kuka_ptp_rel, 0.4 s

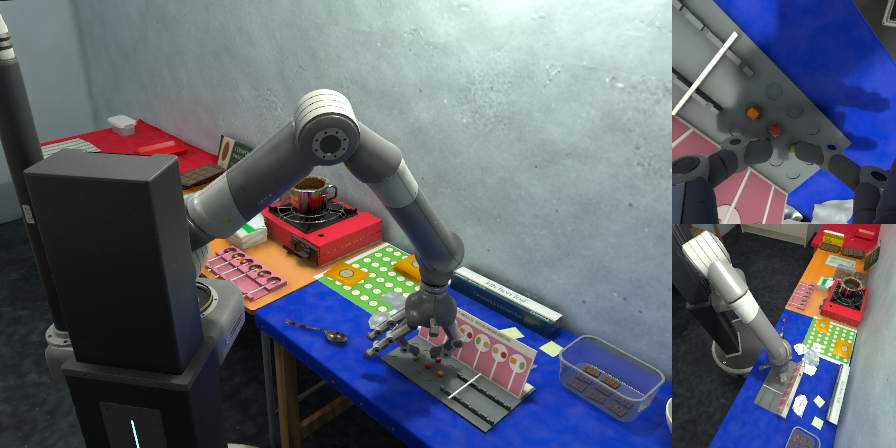R joints 85 44 20 106 -33 43 -156, 252 -482 42, 0 5 -100, -6 100 5, 22, tips 0 -24 158, 30 124 157, 0 21 160, -30 125 157. Torso joints 630. Base. Camera -798 -481 917, 87 17 -46, 19 -98 -1

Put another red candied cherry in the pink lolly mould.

PTP_REL {A1 0.53, A2 1.11, A3 -0.21, A4 -1.39, A5 -0.39, A6 0.47, A7 -1.38}
GRIP(21.9)
